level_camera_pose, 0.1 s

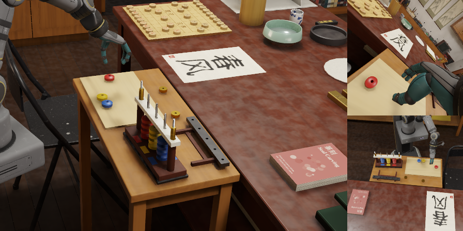R -135 836 1658, -1 100 -1, 97 1 25, 44, tips 13 11 104, 20 67 105, 6 67 105. Base. Camera 944, 3 53 85, 100 -6 0
R466709664499600499597501525044t500500500i500500500m500500500 B500500500

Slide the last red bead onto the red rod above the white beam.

R462718675500600500597500525044
